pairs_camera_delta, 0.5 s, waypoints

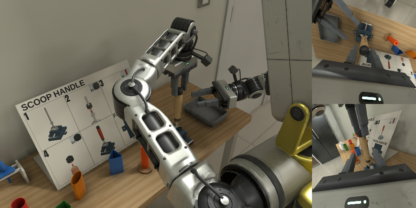R 144 -16 964, -97 19 -12, -21 -60 78, 50. L 77 -49 924, 0 79 61, -71 43 -56, 37. Base. Camera 769, 0 -79 -61

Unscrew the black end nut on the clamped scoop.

R: position x=+0 y=+0 z=+0 rotation rx=+0.0 ry=+0.9 rz=-0.1 | L: position x=+0 y=+0 z=+1 rotation rx=-0.1 ry=+45.6 rz=+34.9 grip=-22 | base forward=+0 left=+0 turn_left=+0.0
